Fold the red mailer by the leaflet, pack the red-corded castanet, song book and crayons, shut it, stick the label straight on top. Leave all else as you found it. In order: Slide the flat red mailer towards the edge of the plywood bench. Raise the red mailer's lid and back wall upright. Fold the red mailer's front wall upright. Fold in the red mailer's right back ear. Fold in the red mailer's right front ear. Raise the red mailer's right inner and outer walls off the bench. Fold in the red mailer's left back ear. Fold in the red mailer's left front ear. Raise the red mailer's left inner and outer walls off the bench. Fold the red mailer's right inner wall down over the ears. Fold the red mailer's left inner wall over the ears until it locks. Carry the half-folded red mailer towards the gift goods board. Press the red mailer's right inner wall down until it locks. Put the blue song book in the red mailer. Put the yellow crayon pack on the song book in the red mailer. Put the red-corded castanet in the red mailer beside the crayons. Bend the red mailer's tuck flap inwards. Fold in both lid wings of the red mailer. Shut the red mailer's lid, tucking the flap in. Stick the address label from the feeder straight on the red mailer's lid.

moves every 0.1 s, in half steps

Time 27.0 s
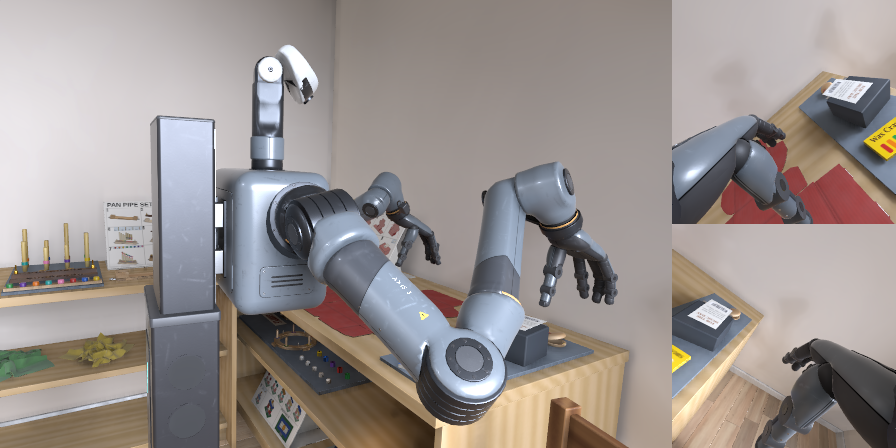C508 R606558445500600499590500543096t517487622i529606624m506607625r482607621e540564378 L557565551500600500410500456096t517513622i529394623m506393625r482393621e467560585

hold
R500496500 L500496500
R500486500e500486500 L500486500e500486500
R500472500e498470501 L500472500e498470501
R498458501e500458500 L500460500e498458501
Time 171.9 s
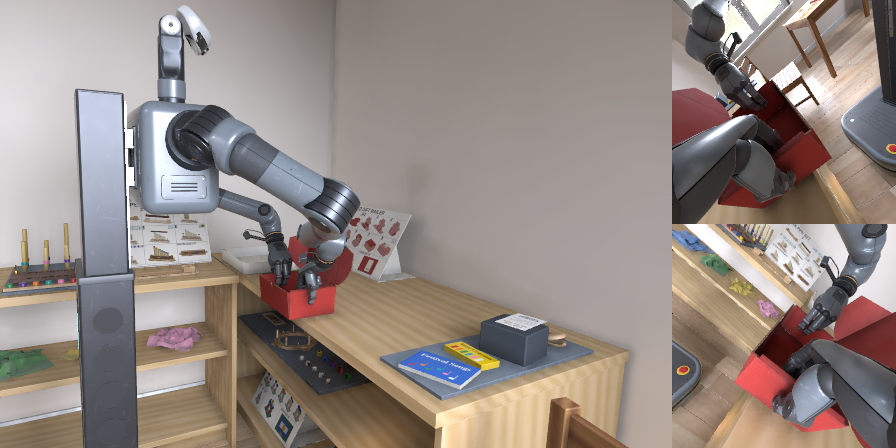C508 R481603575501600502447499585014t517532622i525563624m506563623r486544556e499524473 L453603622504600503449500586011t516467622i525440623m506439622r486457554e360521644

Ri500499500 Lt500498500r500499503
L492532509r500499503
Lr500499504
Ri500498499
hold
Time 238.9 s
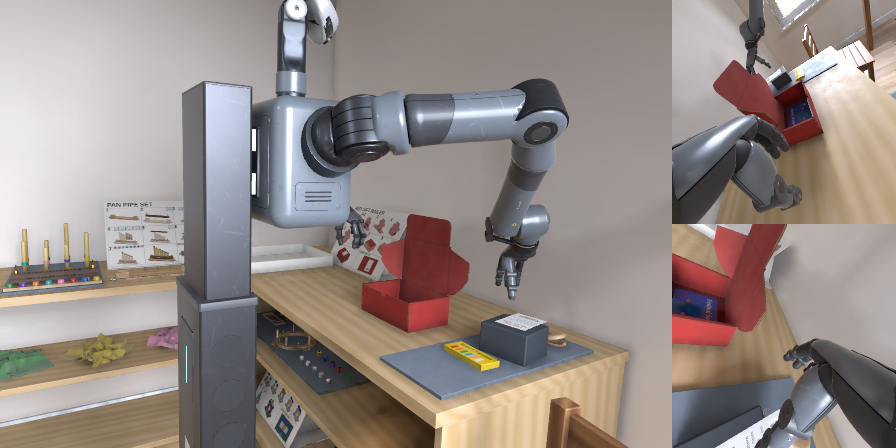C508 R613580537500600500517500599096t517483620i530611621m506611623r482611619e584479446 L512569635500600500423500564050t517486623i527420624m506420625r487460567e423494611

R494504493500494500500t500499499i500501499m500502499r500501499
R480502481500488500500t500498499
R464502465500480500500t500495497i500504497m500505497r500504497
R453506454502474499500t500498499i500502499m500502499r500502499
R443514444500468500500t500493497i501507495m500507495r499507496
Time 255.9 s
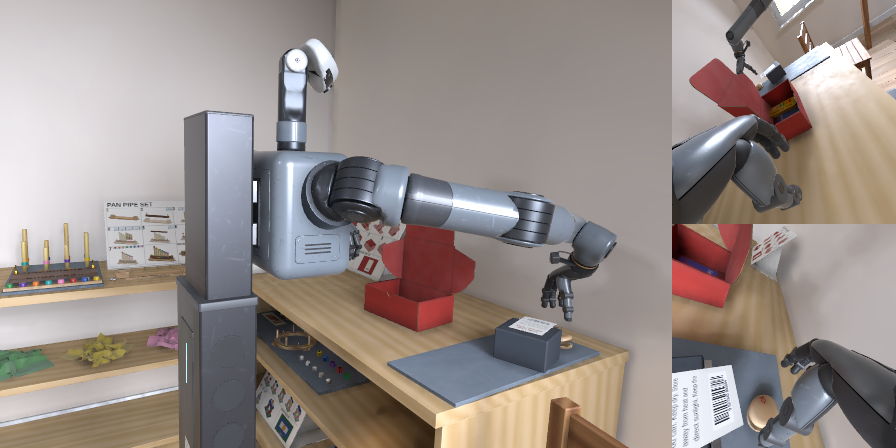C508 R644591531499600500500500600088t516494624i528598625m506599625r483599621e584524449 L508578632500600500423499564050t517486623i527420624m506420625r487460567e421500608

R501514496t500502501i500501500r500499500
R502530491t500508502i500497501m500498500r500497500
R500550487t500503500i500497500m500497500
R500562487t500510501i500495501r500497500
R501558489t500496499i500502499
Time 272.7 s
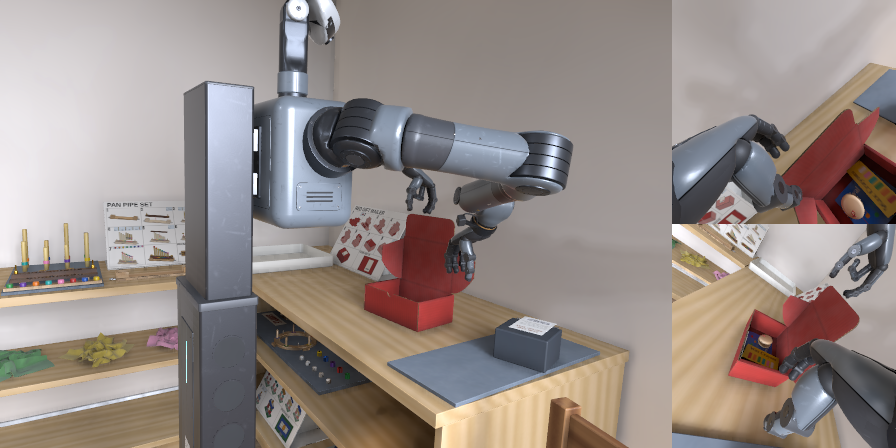C508 R583571543500600501471499596060t517508624i527585625m506585625r484585621e582500435 L565534605489599495412487455051t517487623i527419624m506419625r487460567e462503617

R565474410498520501500 L494540466499490502500t500496500i500502500m500502499
R559478418498518501500 L494544487t500498500i500502500m500502500
R546484436498514501500 L494536495t500497500m500501500e491506498
R530488460500510500500 L496524499t501493500i500504500m500504500r500500498
R515494481 L498510501t500497500i500504500m500504500r500499500
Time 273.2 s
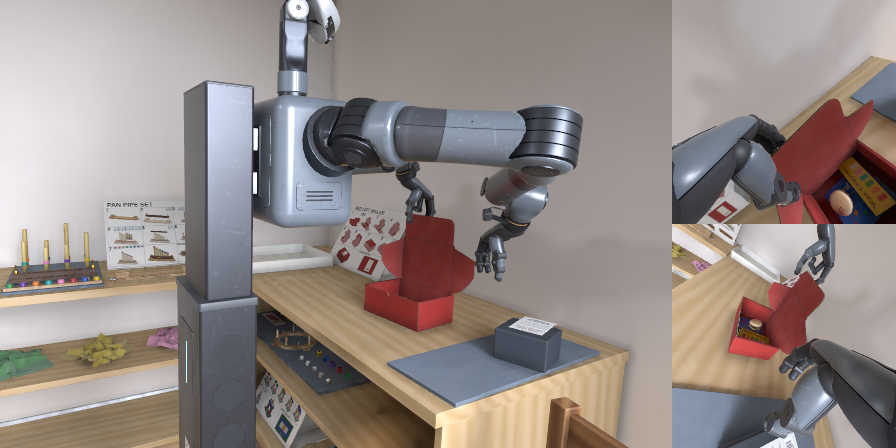C508 R597565524500600501486499599060t517508624i527585625m506585625r484585621e577492418 L564543601488599494414486451044t517482623i526422624m506422624r487460566e461506616

Lt500497500i500502500m500502500r500499500
R500500500 Lt500492499i500505500m500505499r500500498
Lt501485497i499508499m500507498r500500497
Lt501487498r500500497
Lt500507501i500498500m500498501r500500502
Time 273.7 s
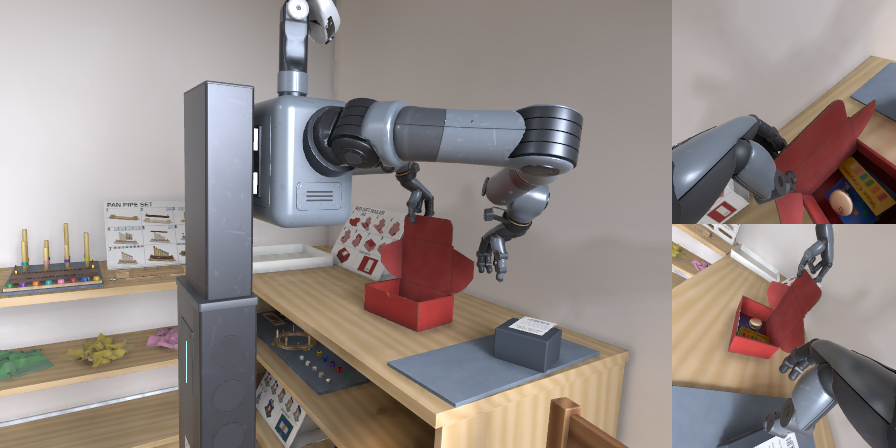C508 R598565523500600501487499599060t517508624i527585625m506585625r484585621e577492418 L564544601488599493414486451020t518467621i526431624m506431623r487459563e461507616

Lm500495502
Lt499512502
hold
Lt500499500i500502500m500503500
Lt500495500i500501500m500502500
Lt500490499i500503500m500504499r500500498
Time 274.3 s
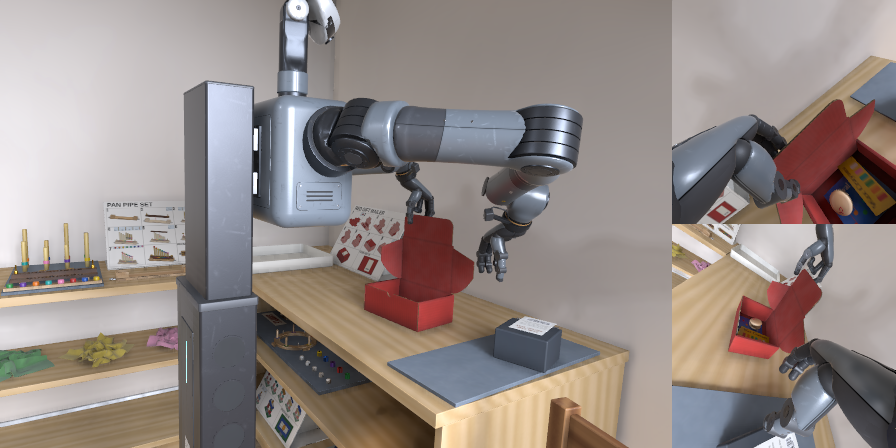C508 R598565523500600501487499599060t517508624i527585625m506585625r484585621e577492418 L564543601488599493414486451034t517478623i526427624m506428625r487459566e461507616

Lt500499500i500499500m500501500r500500501
Lt500496499i500503500m500503499r500500499
Lt500501500i500501500m500501500r500500501
Li500501500
Lt500495500i500502500m500502500r500500499
Lt501489498i500505499m500505499r500500497
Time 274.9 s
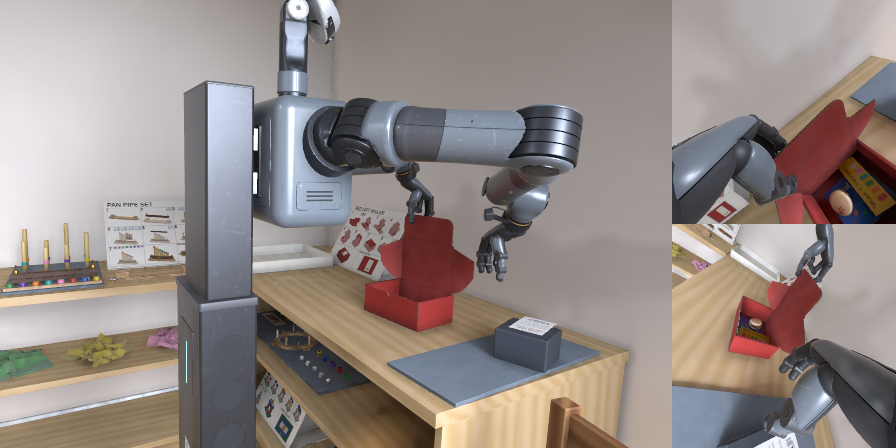C508 R598565523500600501487499599060t517508624i527585625m506585625r484585621e577492418 L564543601488599493414486451025t517472623i526430624m506431624r487459565e461507616

Lt501486496i499507498m500507498
Lt501492498i500505499m500505499r500500497
Lt500495498i500504499m500504499r500500497
Lt500497500i500503500
Lt500496499i500504499m500503499r500500497
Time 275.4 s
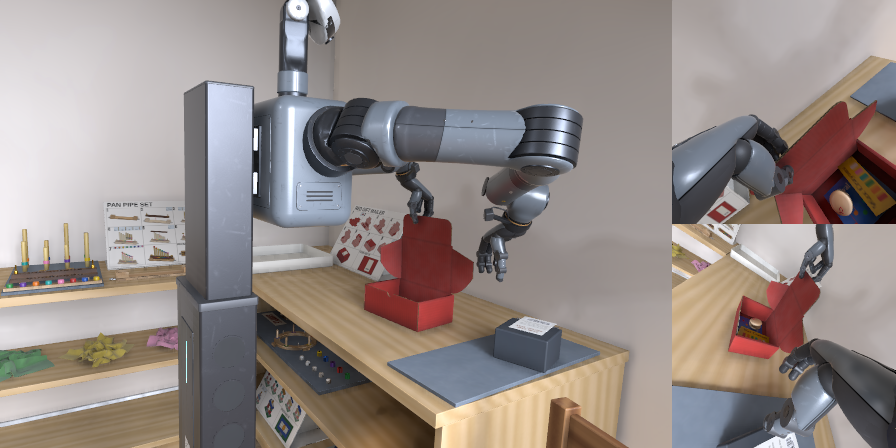C508 R598565523500600501487499599060t517508624i527585625m506585625r484585621e577492418 L564544601488599493414486451007t518460620i525436623m506438622r487459561e461507616

Lt500496500i500504500m500503500
Lr500499497
Lt499510504i501494502m500497503r500500507
Lt499508503i500496501m500497502
Lt500500501i500501500m500501500r500501505
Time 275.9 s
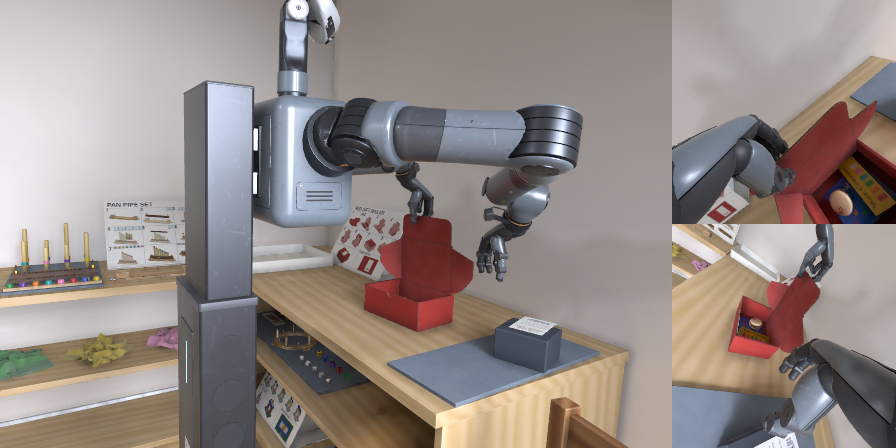C508 R598565523500600501487499599060t517508624i527585625m506585625r484585621e577492418 L564543601488599493414486451012t517465623i525434624m506438624r487460565e461507616

Lt501490497i499507499m500506498r500499498
Lt500501501i500501501m500501501r500500501
Lt499501502i500502501m500503501
Lt499504501i500499500m500499500
Lt501493498i500505499m500504499r500500499
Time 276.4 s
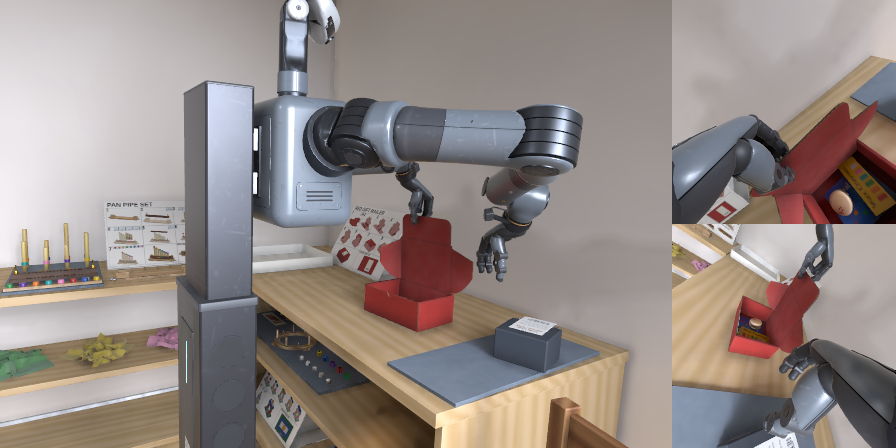C508 R598565523500600501487499599060t517508624i527585625m506585625r484585621e577492418 L564543601488599493414486451006t517462624i525438625m506441624r487460566e461507616

Lt502487495i499507498m500506497r500500497
Lt501487496i499508498m500507498
L500500500r500500497
Lt501490496m500505498r500500497
Lt501489496m500506498
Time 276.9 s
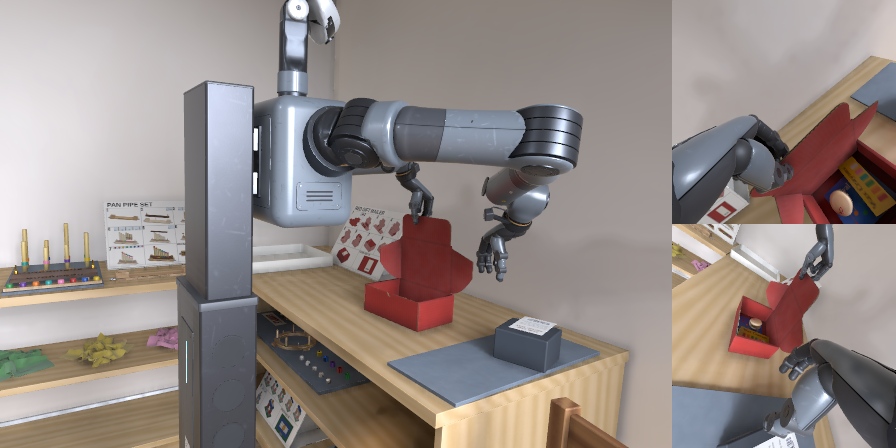C508 R598565523500600501487499599060t517508624i527585625m506585625r484585621e577492418 L564544601488599494414486451000t517458622i525441624m506443624r487459562e461507616

Lr500500497
L498500499499500498500
L495502497504500493500
L490502495508500485500m500506497r500499498
L484504490513500475500
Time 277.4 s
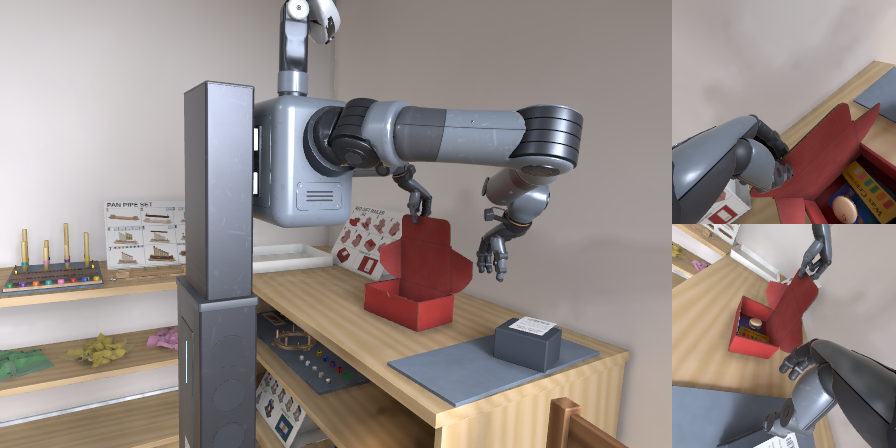C508 R598565523500600501487499599060t517508624i527585625m506585625r484585621e577492418 L563544600496600498413495450000t517457622i525441624m506444624r487459558e458507616

L481508487517500468500
L479510485521500465500r500499499
L481514487521500465500
L484522490521500465500
L489528493519500465500
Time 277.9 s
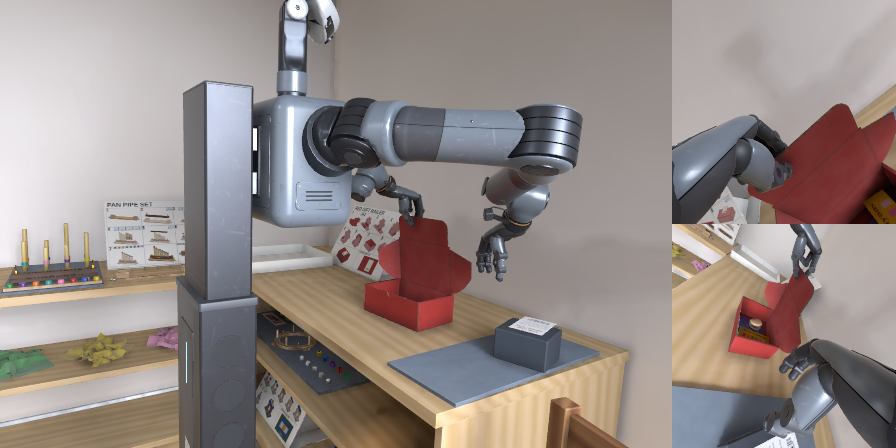C508 R597565523500600501487499599060t517508624i527585625m506585625r484585621e577492418 L560545598529594517418533453000t517456622i525441624m506443624r487458557e443512614

L493538496519500465500
L498546501519500465500
L506554505519500465500e469558467
L509558508519500465500
L511570509517500468500
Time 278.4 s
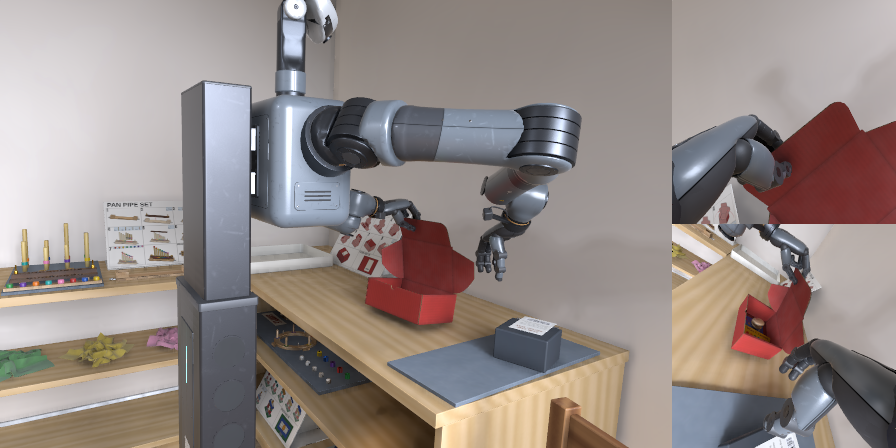C508 R597565522500600501487499599060t517508624i527585625m506585625r484585621e577492418 L560550598558573535436568464000t517453621i525438625m506440625r486458557e434524606

R506502505498500501500 L514576512514502469500
L514562512511502474500
L511540507509502483500
L504528501504502493500t501489496i499507498m500509497r500499499
L500518500498502501500
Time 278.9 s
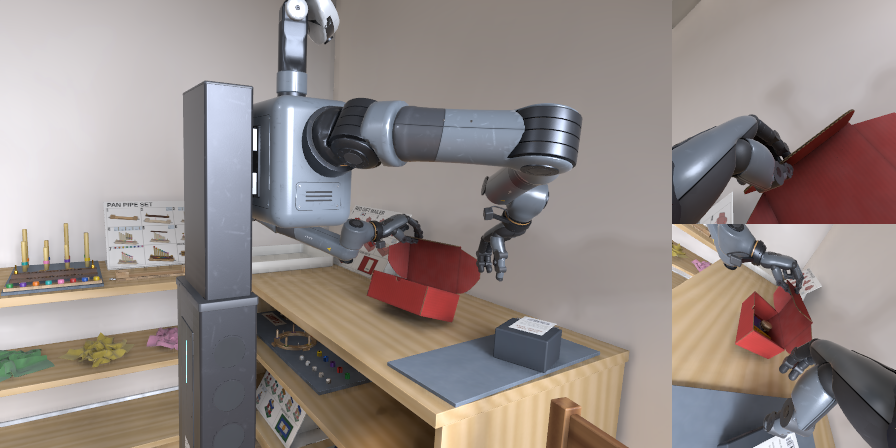C508 R597565523500600500487500599060t517508624i527585625m506585625r484585621e577492418 L563558600571557542450582472001t517457622i525439625m506439625r486457557e433535599

L499510498492500509500
L499500498489500518500e497486511
L497490497485502525500
L494482493482500530500t501492496i500505498m500508497
L491478492481500533500t500497499i500502499m500502499
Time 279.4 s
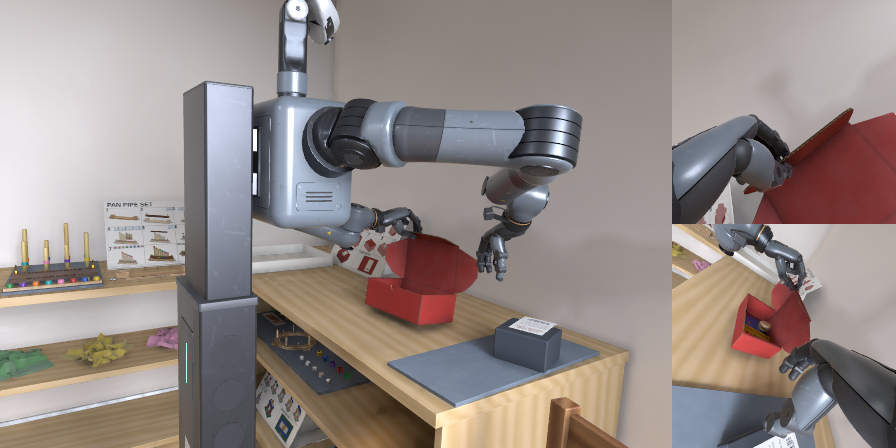C508 R597565523500600500487500599060t517508624i527585625m506585625r484585621e577492418 L561554599560572535438569464001t517457622i525439624m506440624r486457556e432531602

L491476492481500533500t500501500i500499500m500499500
L491478492484500530500t500501500i500498500m500497500
L491478492487500525500e512458526
L491478492489500518500t500501500i500499500m500498500e511462522
L489478493492500515500t500503500i500497500m500497500
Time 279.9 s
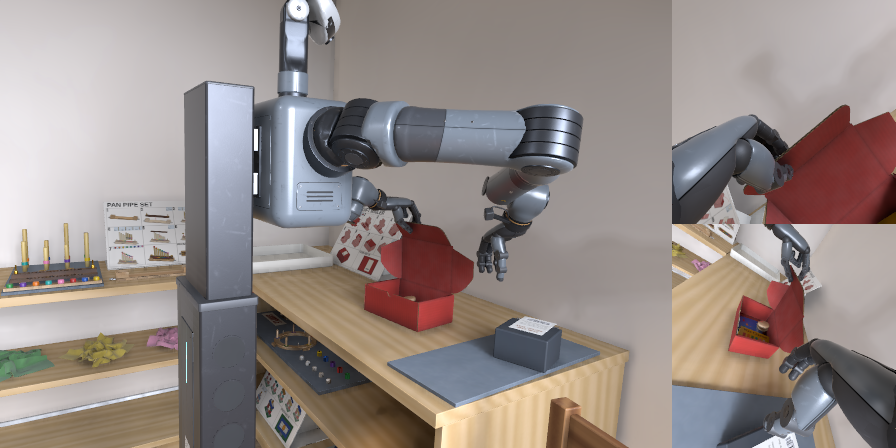C508 R598565523500600500487500599060t517508624i527585625m506585625r484585621e577492418 L558549596542587524424549456005t517458622i525437624m506437624r486457556e435521609

L488476493492500515500t500513501i501492500m500492500r500502504
L487474491493500517500t500509501i500498500m500497500r500501505
L486470489493500517500t500513501i501494500m500494500r500501505
L487464491492500515500t500507500i500498500m500498500r500501506
L488468493493500511500t500511500i501492500m500492500
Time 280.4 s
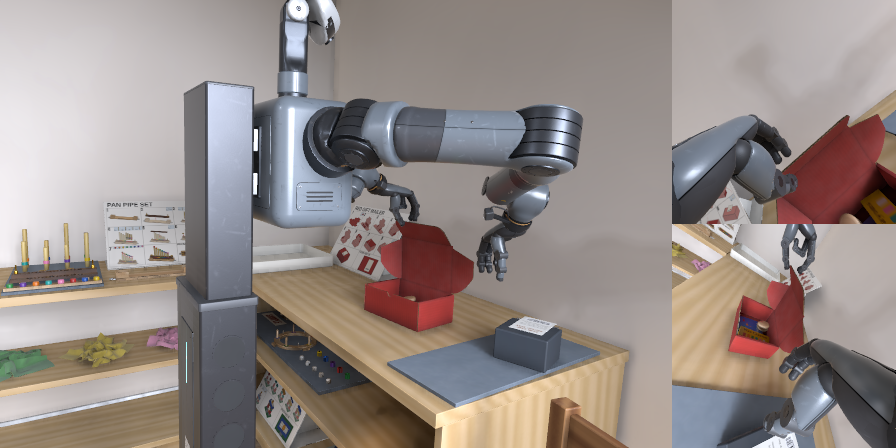C508 R598565523500600500487500599060t517508624i527585625m506585625r484585621e577492418 L554541594530594517418534453027t517473623i526430625m506430624r487459563e437513612

L489476497496500507500t500511500i501492500m500491500r500501504
L488482508497504505500i501494500m500494500
L485482527499510504500i500498500m500498500r500500502
L474478552499518504500m500501500r500500501
L466474567497524505500e425358485
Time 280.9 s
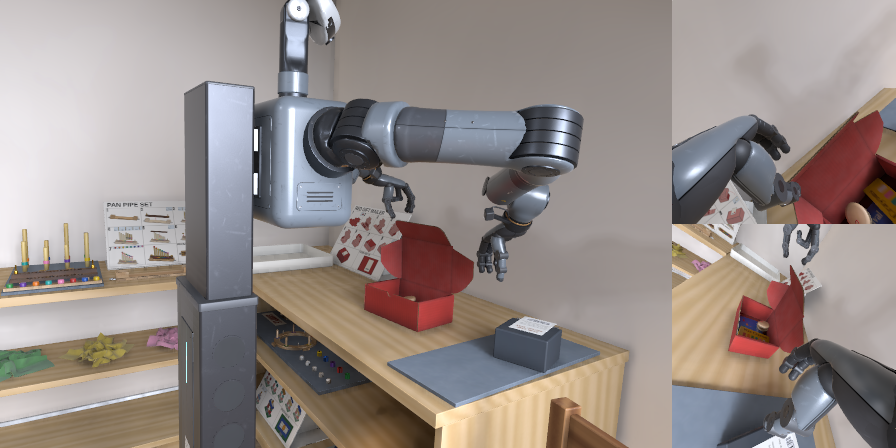C508 R598565523500600500487500599060t517508624i527585625m506585625r484585621e577492418 L549536601527596513413529461043t517483623i526423625m506423624r487459567e430500613

L467476562497524503500e439342472
L473480550498518501500e475334459
L480486537501516502500e510328449
L481490533499518504500e522360449
L467496550499522504500e508420458
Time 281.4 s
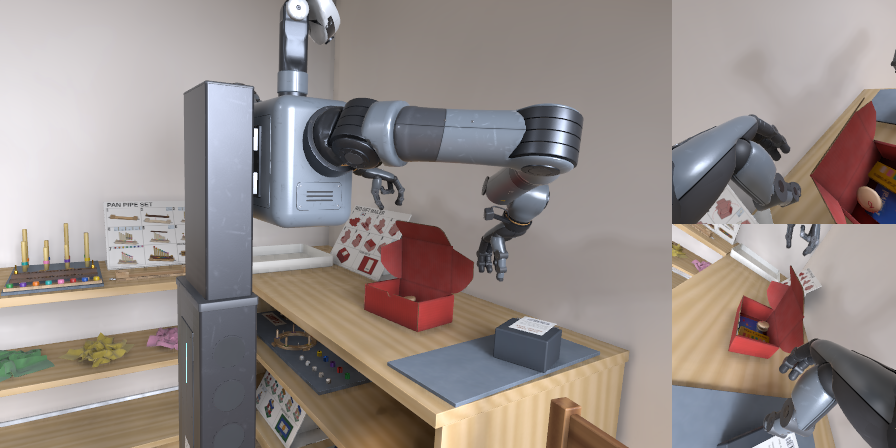C508 R598565523500600500487500599060t517508624i527585625m506585625r484585621e577492418 L542532613526596507406527477043t517483623i526423625m506424624r487459567e425458602

L447508568498530507500
L431522577498536507500
L425534577498538507500
L431540569498536509500
L437538561500534508500
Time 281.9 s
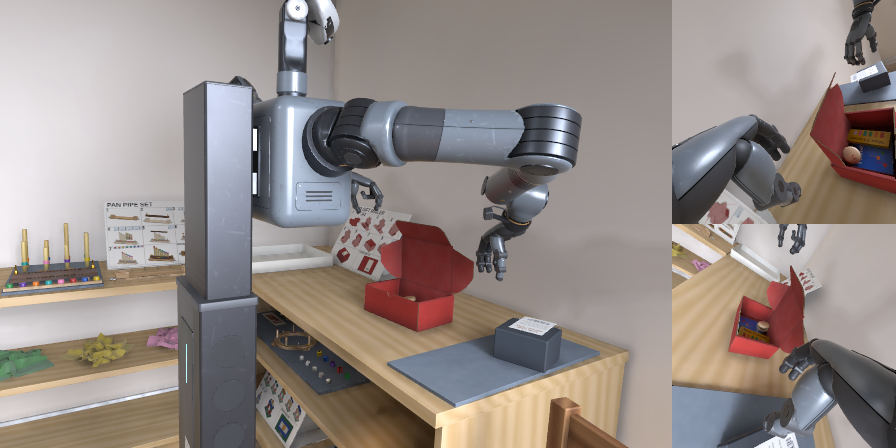C508 R597565523500600500487500599060t517508624i527585625m506585625r484585621e577492418 L525539632520598499402520509043t517483623i526423625m506424624r487459567e424454599

L449532547500528506500
L462522534499520504500e506518513
L477512520499510504500e507510508
L492504507
L500500500500500500500
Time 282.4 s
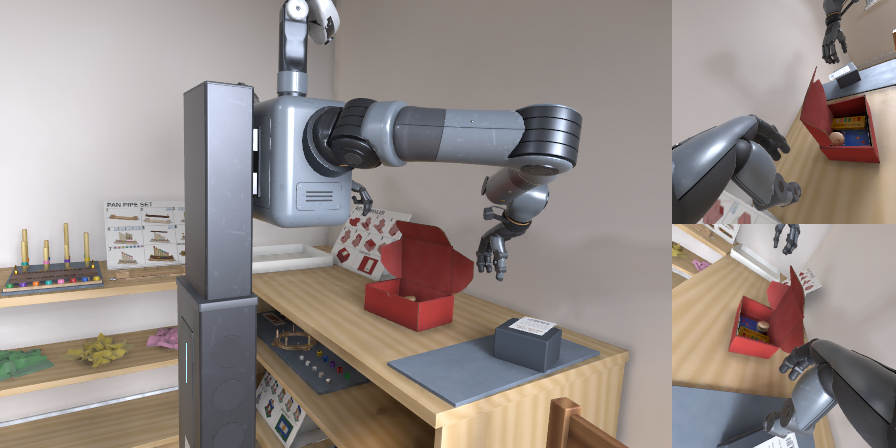C508 R598565523500600500487500599060t517508624i527585625m506585625r484585621e577492418 L518543638517598496404517521043t517483623i526423625m506424624r487459567e425458602

hold
hold
Rt500499500i500502500
Rt500494500i501507501m500504500r501493499
Rt500487500i501513501m500511501r502475488
Rt500482499i502518499m500518501r503458467
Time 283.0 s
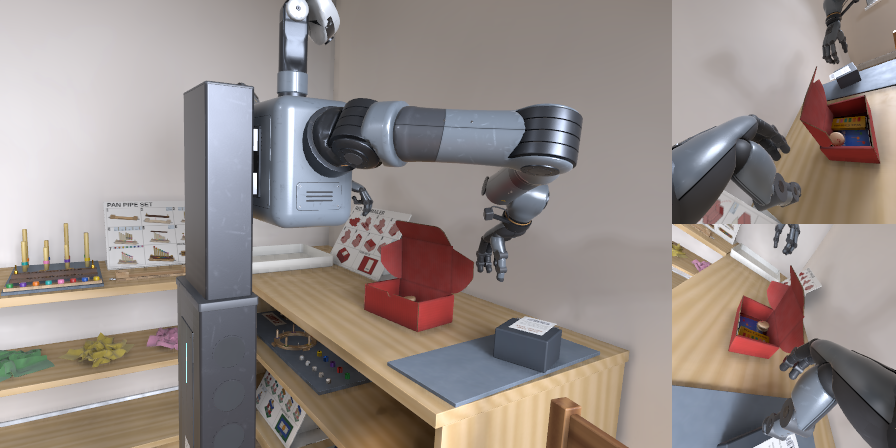C508 R598565523500600500487500599072t517503624i528593626m506590625r485576619e577492418 L518543638517598496404518521043t517483623i526423625m506424624r487459567e425458602

Rt500484498i501511499m500517500r502464453
Ri501507498m500511499r501481462
Rm500505499r500495480
Rr500499493
Rr500500495
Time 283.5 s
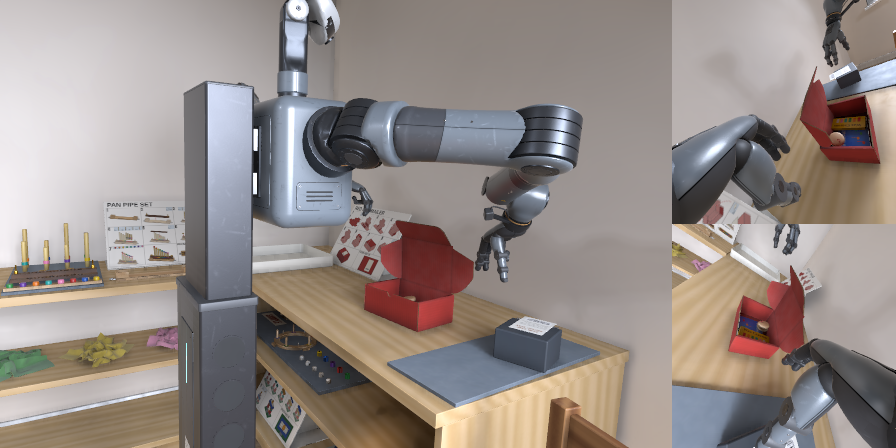C508 R598565523500600500487500599096t516487622i529603624m506607625r487540571e577492418 L518543638517598496404518521043t517483623i526423625m506424624r487459567e425458602

hold
L505506494498498499500
L513516488495494497500
L521528479492490494500
L529536470489486493500
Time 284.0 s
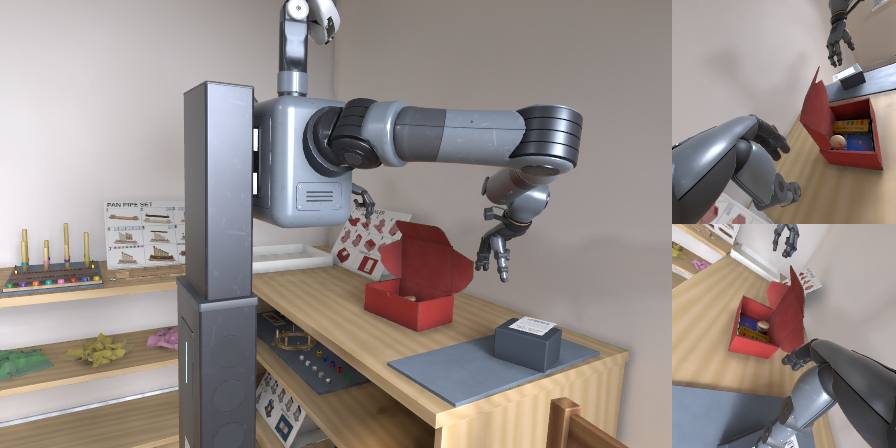C508 R598565523500600500487500599096t516487622i529603624m506607625r487540567e577492418 L520546635519598494403520516043t517483623i526423625m506424624r487459567e424461604

L537538464485482492500
L542540458482478489500
L542538454479472487500e479574513
L541532456477466486500e473580506
L538524459475460485500e466592498
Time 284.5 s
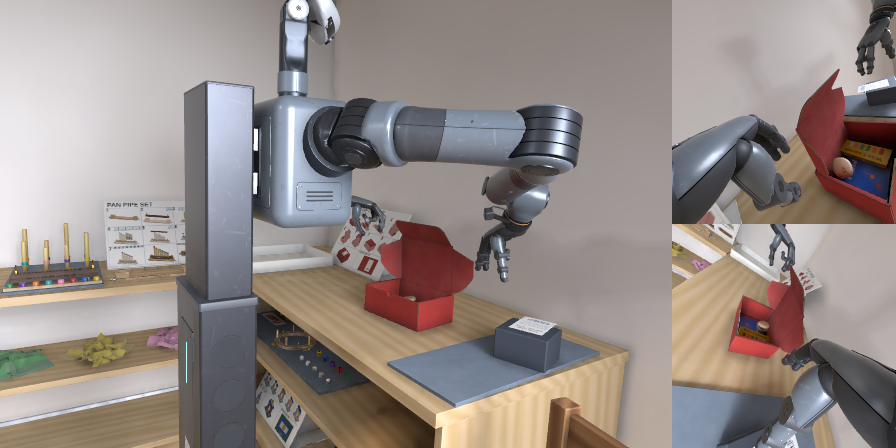C508 R598565523500600500487500599096t516487622i529603624m506607625r487540567e577492418 L530555625530594484405529493043t517483623i526423625m506424624r487459567e418479607

L533514465475454485500
L523506479473450485500
L510496491471446486500
L493490504469442488500
L478488517470440490500
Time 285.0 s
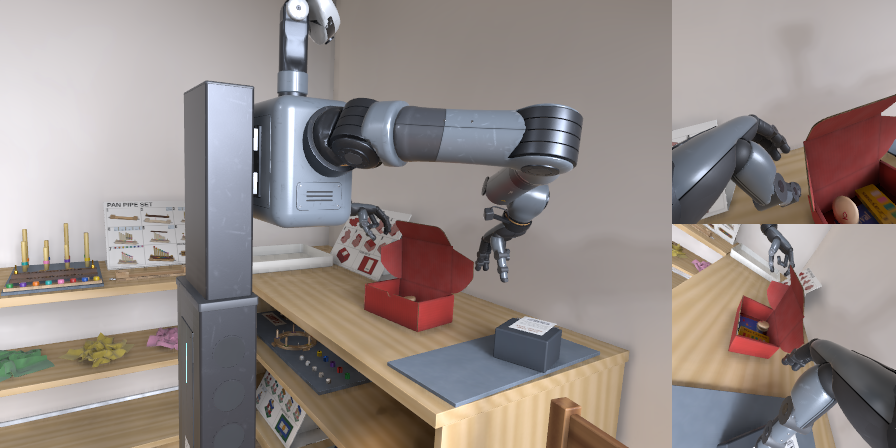C508 R598565523500600500487500599096t516487622i529603624m506607625r487540567e577492418 L536557620553582479427531439043t517483623i526423625m506424624r487459567e407505600

L462488528472438490500
L448488535472438492500
L432490539473440494500e464566423
L424494538475444495500e470558421
R500500500 L419498535476446497500e475548424
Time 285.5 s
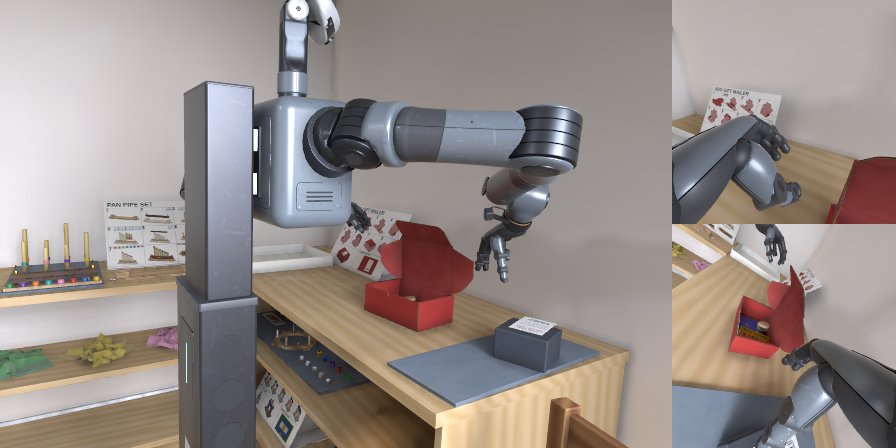C508 R598565523500600500487500599096t516487622i529603624m506607625r487540567e577492418 L523554628566574491469516406043t517483623i526423625m506424624r487459567e397524580

L421498530481450499500e482536432
L426500524484456501500e486530439
L438502517487466500500e491522450
L451502511490474501500e493516462
L469500507494484500500
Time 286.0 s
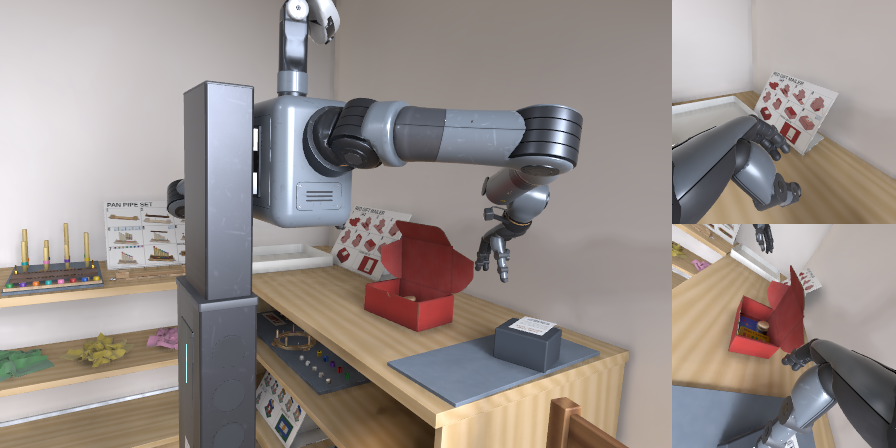C508 R598565523500600500487500599096t516487622i529603624m506607625r487540567e577492418 L502554636568573507511499401043t517483623i526423625m506424624r487459567e393531565

L484502503498492501500
hold
L500500500500500500500
hold
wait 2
R499500502501502502500
